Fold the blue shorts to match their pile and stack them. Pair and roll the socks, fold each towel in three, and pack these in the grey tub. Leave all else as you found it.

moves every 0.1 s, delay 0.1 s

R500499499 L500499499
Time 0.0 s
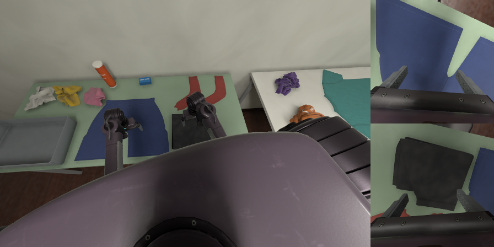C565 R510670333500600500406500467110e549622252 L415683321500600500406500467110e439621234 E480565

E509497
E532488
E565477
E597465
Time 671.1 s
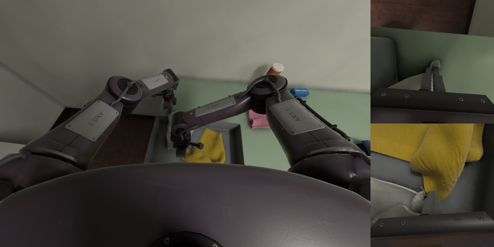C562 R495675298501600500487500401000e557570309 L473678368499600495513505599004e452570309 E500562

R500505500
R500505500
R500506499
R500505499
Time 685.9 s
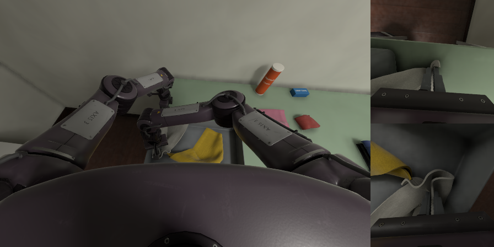C562 R461675302497600499404497471005e531577303 L468677369500600495513505599004e449570309 E500562

hold
hold
R501500499500500500519 L500499497500500500526
hold
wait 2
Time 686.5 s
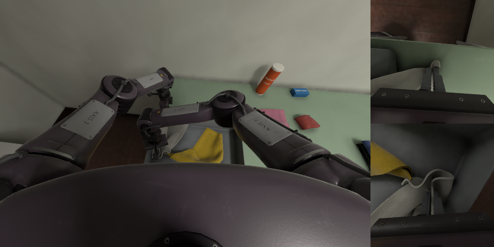C562 R461675302497600499404497471020e531577302 L468677369500600495513505599015e449570309 E500562

hold
hold
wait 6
L501498497
R502499499 L502498498
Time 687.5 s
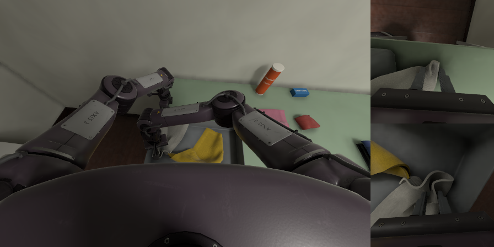C562 R461675302497600499404497471024e531577302 L468678369500600495513505599030e449570309 E500562

L502498498
hold
R501500499
L500498496
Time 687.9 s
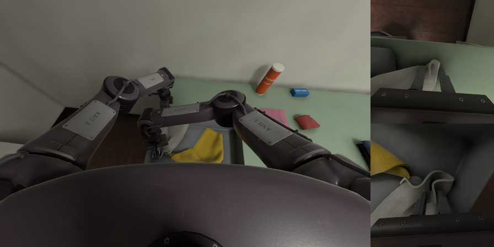C562 R461675302497600499404497471024e532577302 L469677370500600495513505599030e450570309 E500562

hold
Le501499500
hold
R501497499 L500499500e506500499
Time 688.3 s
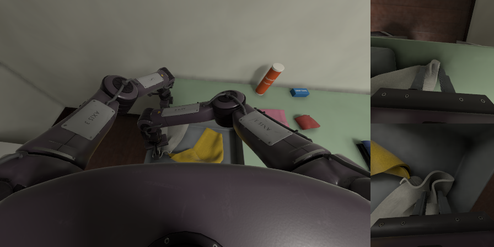C562 R461675302497600499404497471024e532577302 L469677369500600495513505599030e449569310 E500562

R500491499 L499500505500500501500
R501483499 L500494509
R502474499 L502485506501500500497
R504469500 L499475502501500500509
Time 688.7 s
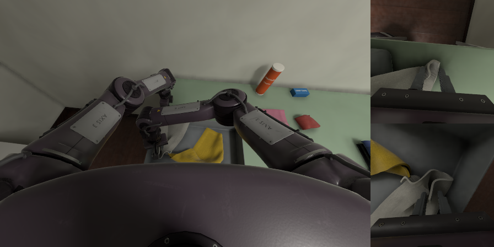C562 R461669302497600499404497471024e533574304 L468676373499600495513505599031e454570308 E500562

R505470499 L497466499
R507474498 L497461497
R509481497500498500500e507488506 L497462496
R513488496500496499500e508483507 L497466495
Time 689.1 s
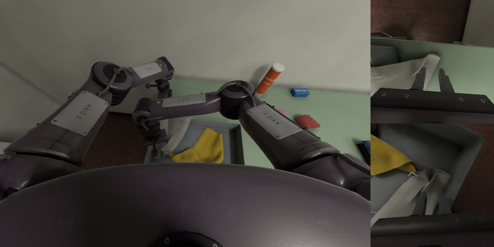C562 R464657301497600499404497471024e537569307 L468661374499600496513504599030e444556312 E500562

R519491495500492499500e510483507 L496468493501500500500
R523492493500488499500e516486507 L494469491502500500500
R525493491501485499500e517483507 L493470490502499500500
R527495491501483499500e515481506 L493472488502499500500
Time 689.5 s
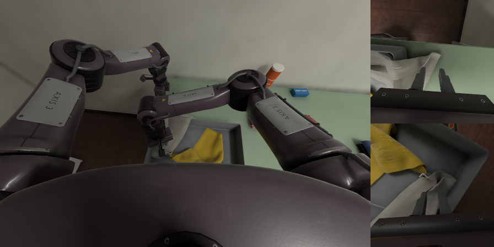C562 R472654299498600499409498458024e543562310 L465648371499600498513502599030e431545312 E500562

R528496491500482498500e517484505 L493477487
R527497490500483499500e517491503 L494483486501501500500
R524498491500484500500e517494502 L495490485
R524499492500485500500 L496495482500502500500
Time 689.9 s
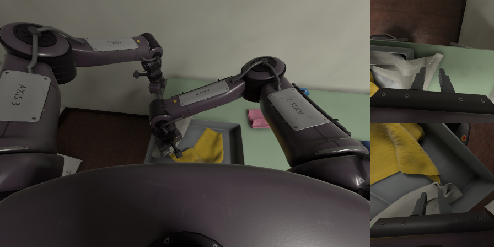C562 R483652295500600500424500435024e551557312 L462639366499600500513500599030e422539310 E500562

R523500492500485500500 L496498477500505500500
R523501491500485500500 L496499472500509500500
R523501490500484499500 L495500467500512500500
R522501491500484500500 L495500464500515500500
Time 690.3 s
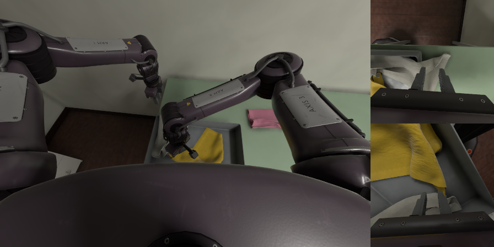C562 R493652292500600500441500419024e558555312 L460638356500600501523499597030e412536306 E500562

R520502491500485500500 L494500462499517500500
R518503492500486500500 L495499462499518500500
R516503493500487500500 L496499463500518500500
R513503494500489500500e507495499 L496500465500517500500
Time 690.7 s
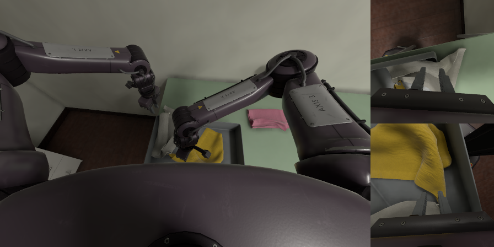C562 R502654289500600500461500408024e565554312 L457638340500600500548500588030e402534301 E500562

R508502495500491500500 L497500469500515500500
R506502497500493500500 L498501472500514500500
R504503498500494500500e506505499 L499504473499514501500
R504503497500495500500e504508498 L500506475499513501500
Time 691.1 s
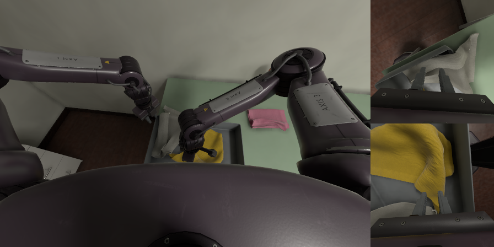C562 R505655288500600500473500404024e566553312 L456639327500600501567499575030e398534297 E500562

R504503497500495500500 L503509476500513500500
R503503497500495500500 L504511476500513500500
R502503498500495500500 L504513476500514500500e498512501
R502504498500496500500 L505515477500514500500e499517502
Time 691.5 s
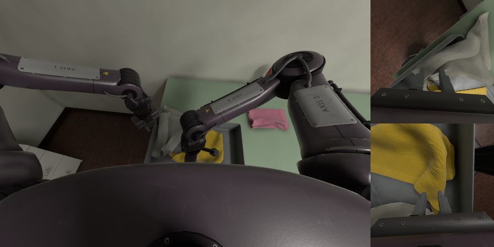C562 R506656287500600500481500402024e567554311 L456643317500600500580500559030e396537297 E500562

R502504498500497500500 L507517478500514500500
R502503498501497500500 L508519479500514500500
R502503499 L508520480500513500500
R502504498500498500500 L509518482500512500500
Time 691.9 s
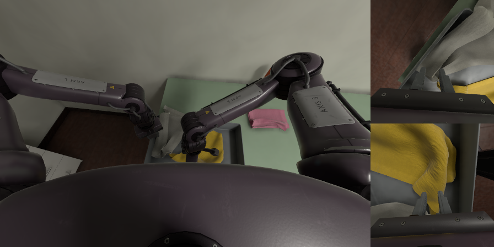C562 R506658286500600500486500401024e567555311 L459652307500600500591500541030e398543299 E500562

R501503499 L507514486500510500500
L505509491500507500500
R500500499
hold
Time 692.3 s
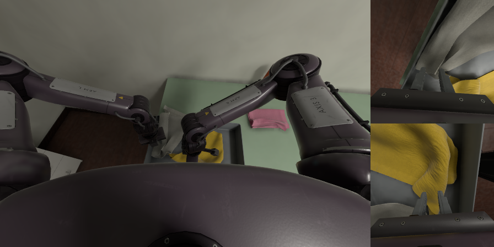C562 R507659286500600500487500401024e566556311 L461657302500600500596500528030e401546301 E500562

hold
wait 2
L501500500
L501501501
hold
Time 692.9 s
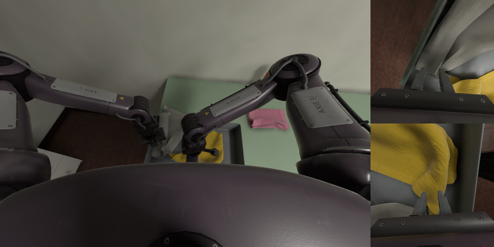C562 R507659286500600500487500401024e566556311 L461657303500600500596500528030e401546301 E500562

hold
hold
L501500498500504500504e498505499
L502502497500509500500e496511498
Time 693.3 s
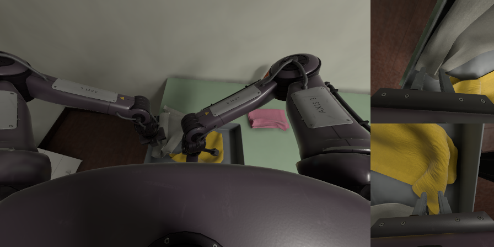C562 R507659286500600500487500401024e566556311 L462658303500600500597500526030e400547301 E500562

L502504496500513500500
L503504494500516500500
L504504494501517500500
L503505494501518500500
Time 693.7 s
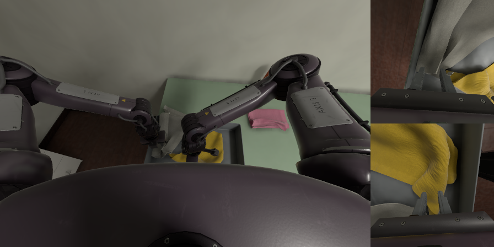C562 R507659286500600500487500401024e567556311 L463660301500600500600500504034e401549301 E500562

L503505494500518500500
L504504494500518500500e503505502
L503504494500518500500e501510499
L503505493500517500500
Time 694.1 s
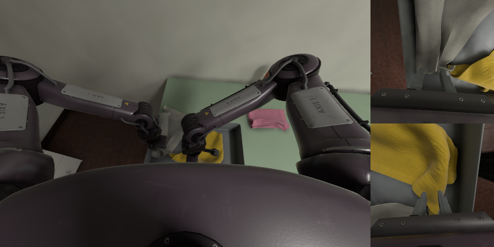C562 R507659286500600500487500401024e566556311 L464662299500600500597500476034e402551302 E500562

L502504495500513500500
L502502496500509500500
hold
L501500499500501500500
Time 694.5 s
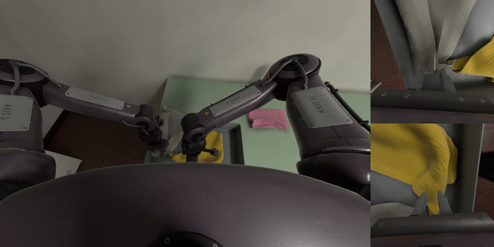C562 R507659286500600500487500401024e566556311 L464663298500600500593500462034e403552302 E500562

hold
hold
R498503499500500500488 L501502499
R496507499 L501506499
R494511498 L501510500
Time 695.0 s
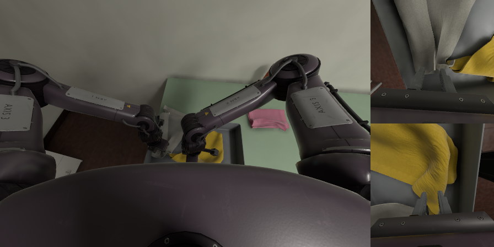C562 R506660286500600500487500401024e565557312 L465664298500600500593500462034e403553303 E500562

R492513499 L502512501
R490514499 L502513501
R491514499 L502513500e502513499
R493511499 L502510500500501500500e499514497
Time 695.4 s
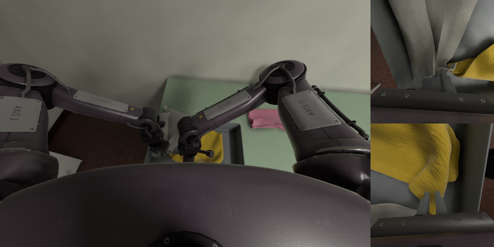C562 R502666286500600500487500401012e561562311 L465670298500600500593500462034e405558303 E500562

R496507499500501501500 L501507500e499511497
R498503499
hold
hold
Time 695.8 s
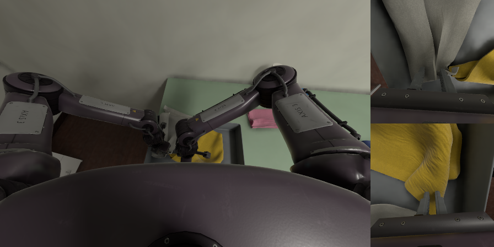C562 R500669286500600500487500401012e560563311 L465673298500600500592500461034e405560302 E500562

hold
L501500499500500500466
hold
hold
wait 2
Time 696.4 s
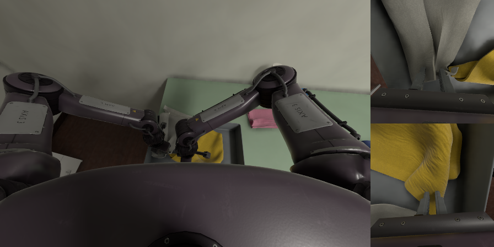C562 R500669286500600500487500401012e560563311 L466673298500600500592500461015e405561302 E500562

hold
L500499499
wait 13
R501501499
R501503499
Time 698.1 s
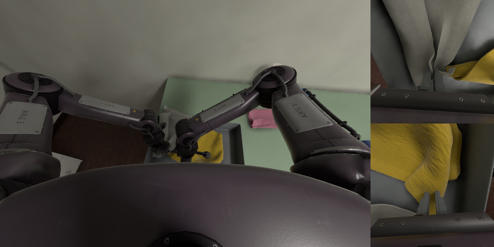C562 R500669286500600500487500401012e560564311 L465673298500600500592500461005e404560302 E500562

R501505499501500500500
R500505499
R500505499
R501505499
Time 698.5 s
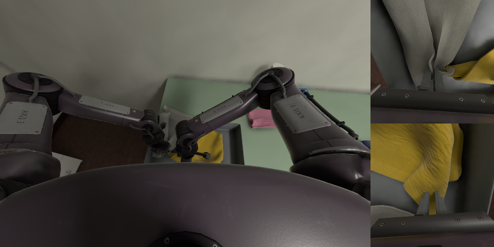C562 R500672286500600500487500401012e559565311 L465673298500600500592500461005e404560302 E500562

R501505499
R501505499
R501505499
R501505499
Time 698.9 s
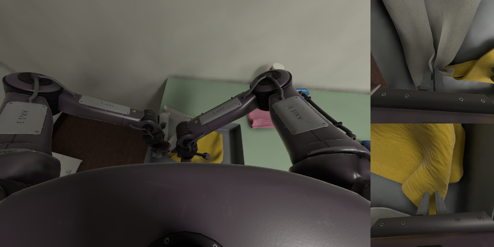C562 R500674286500600500487500401012e559567310 L465673298500600500592500461005e404560302 E500562

R500505499
R500505500
R501505500
R501506499
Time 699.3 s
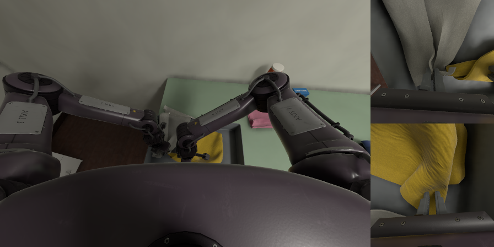C562 R500676286500600500487500401012e559568310 L465673298500600500592500461005e404560302 E500562

R501506499
R501498499
hold
hold
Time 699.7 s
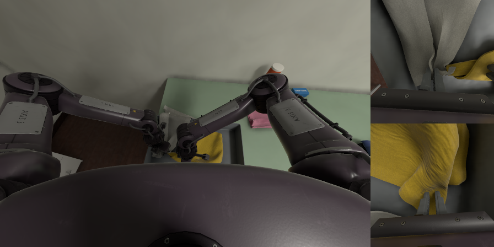C562 R500676286500600501487501401012e559568310 L465673298500600500592500461005e404561302 E500562

hold
hold
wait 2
R504500499 L500499500
R508500498 L499498500
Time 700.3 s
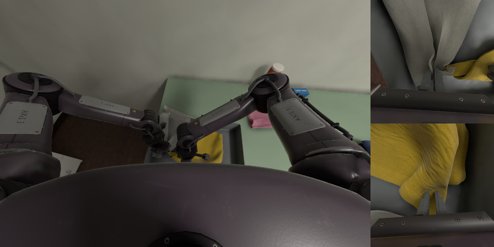C562 R501676286500600500487500401012e560568310 L465673298500600500592500461005e404560302 E500562

R512500498 L498497500
R515501498500499499500 L498497500
R516501498 L498498501
R516500498 L498498501
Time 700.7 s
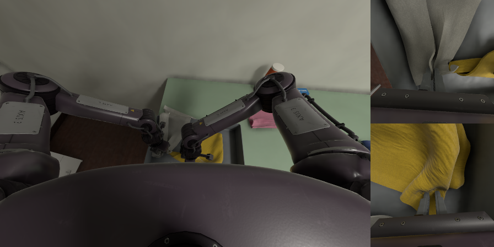C562 R506677286500600500488500401012e564567310 L465672299501600500592499461005e403560301 E500562

R517500498 L497498501
R517501498 L497498501
R518501498 L496498501
R518501497 L496498501
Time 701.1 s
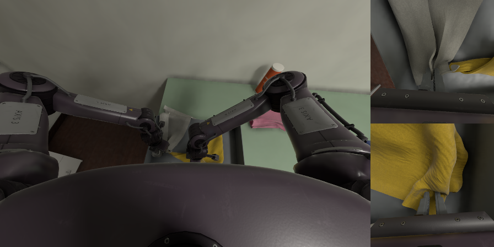C562 R512676285500600501487501401012e570566309 L464671300501600500592499461006e402559301 E500562

R518502497 L496499501
R519502498e521503494 L496499502
R520502498e522505492 L496499502501499502500
R520503497 L496500502
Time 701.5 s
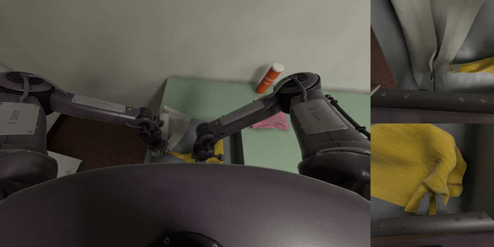C562 R518676285499600501487500401012e578566307 L463671300501600500592499462006e402559301 E500562

R520503497e519503492 L496500501500499502500
R521503497e522506489 L495500502500498502500
R521503497e520504490 L495500502501498502500
R522503497 L494500502501498502500
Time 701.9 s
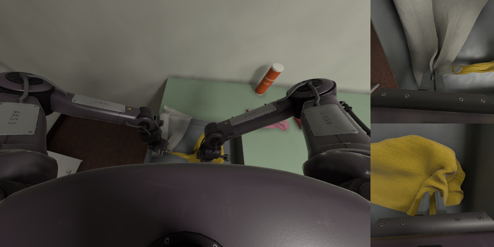C562 R525676285499600501487501401012e587567303 L463671301502600500593498464007e401559300 E500562

R521503497e518502490 L494500502501497502500
R520503497e520505487 L494501503501497502500
R519503497e517503488 L496501502500497502500
R517502498 L497501501500496501500
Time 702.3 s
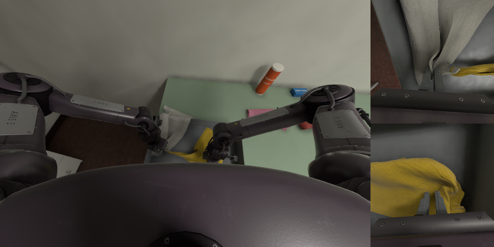C562 R533677284500600500487500401012e595568298 L461672302500600500595500468005e400559300 E500562

R515500499 L499500500500496500500
R514499500e516499488 L499501500500495500500
R514499500e519502484 L499501500500495500500
R515500499 L499501500500496500500
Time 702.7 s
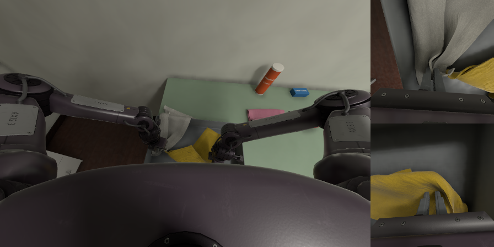C562 R539677284500600500487500401012e602568292 L461672302500600500597500474005e400559300 E500562

R512500499 L499501500500496500500
R508500499 L499501500500497500500
hold
hold
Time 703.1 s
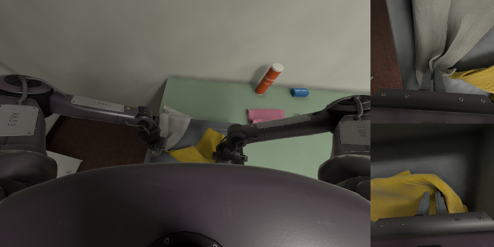C562 R543677284500600500487500401012e606567289 L461673302500600500598500478005e400560299 E500562

L500500499
hold
hold
hold
L499500499
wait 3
R497489500
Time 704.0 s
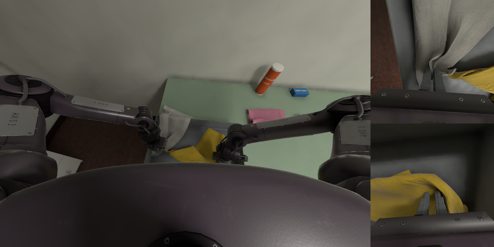C562 R543677284500600500487500401012e606567289 L461673302500600500598500478005e400560299 E500562

R493478500
R487475501
R481478501499500501500
R475486502
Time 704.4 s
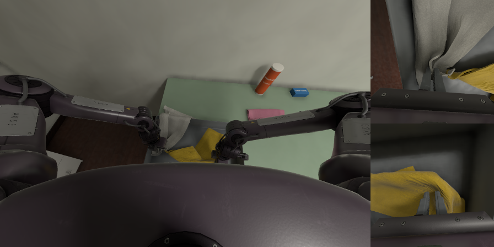C562 R538669285500600500487500401012e603564292 L460673302500600500598500478005e400560299 E500562

R470494503500500502500e475503519
R464498503500500503500
R460499504501500504500 L499499499
R457499504501500505500
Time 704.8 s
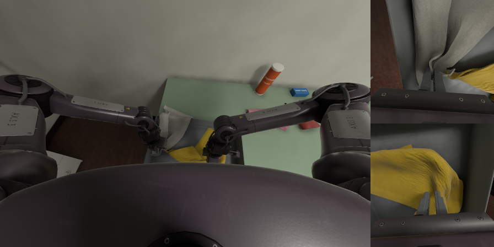C562 R524666287496600500487499401012e592566300 L461673302500600500598500478005e400560299 E500562

R456499504501500505500
R457499504501500505500e470508511
R458500505501500506500e473506509
R460504506501501507500e477508505
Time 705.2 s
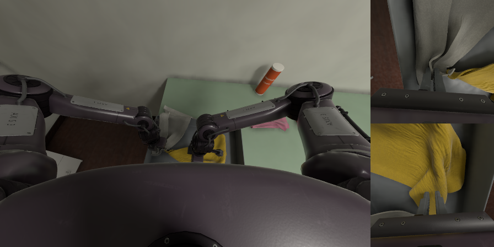C562 R505666289489599501487500401012e579570305 L461673302500600500598500478005e400560299 E500562

R464508505501500506500
R473509503501500505500
R482508502501500504500
R491504501
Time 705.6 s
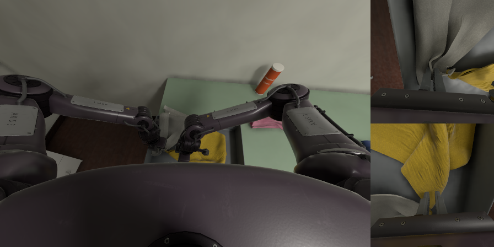C562 R491669291481598502487500401012e572575305 L461673302500600500598500478005e400560299 E500562

R498501500500500501500
hold
hold
hold
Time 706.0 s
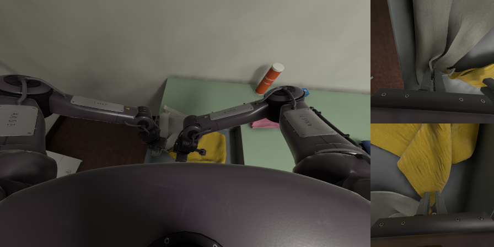C562 R490670292480598502487500401012e572575305 L461673302500600500598500478005e400560299 E500562

hold
R501499499
R502499499
hold
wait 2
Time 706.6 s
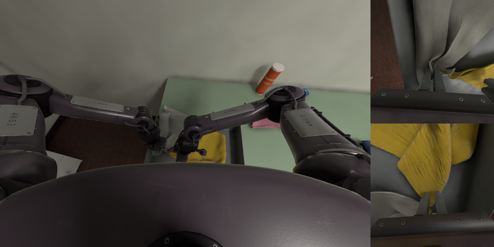C562 R490670292480598502487500401012e572575305 L461673302500600500598500478005e400560299 E500562

R500501499
R500503499
R500505499
R501505499
R501505499
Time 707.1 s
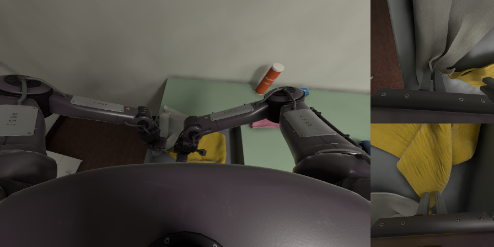C562 R490672292480598502487500401012e572576305 L461673302500600500598500478005e400560299 E500562

R501505499
R500505499
R500505499
R500505499
